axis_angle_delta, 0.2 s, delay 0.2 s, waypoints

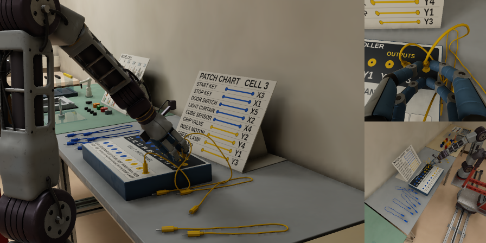R 756 215 95, 58 7 -81, 13 -99 0, 8, tips 18 -10 147, 18 15 147, -18 8 146, -18 -5 146. Base. Camera 203 -1000 510, 42 88 -23, 90 -44 -6

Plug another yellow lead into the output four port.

position: 0.0 0.0 -1.1; gripper: 0.0; thumb: 0.0 0.5 -0.2; index: 0.2 -0.8 -0.2; middle: 0.0 -0.5 -0.2; ring: 0.0 0.5 -0.2
base: 0.0 0.0 0.0
